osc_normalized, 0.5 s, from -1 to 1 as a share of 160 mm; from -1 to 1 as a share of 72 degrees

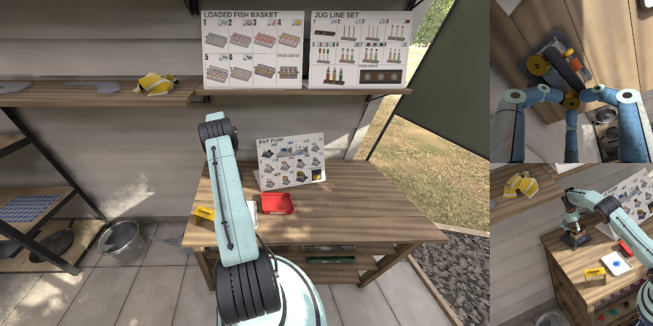R 102 -648 124, 0 0 -100, 81 59 0, 28, tips 0 -22 132, 19 11 132, -19 11 133. Base. Head -90 38. Camera -26 123 718, 0 -79 -61, -100 0 0

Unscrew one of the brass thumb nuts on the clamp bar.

[-0.002, -0.001, -0.003, -0.002, 0.001, -0.816, 0.59, 0.000, 0.000, 0.000, 0.000, 0.000, 0.000, 0.000, 0.000, 0.000, 0.000, 0.000, 0.000, 0.000, 0.000]
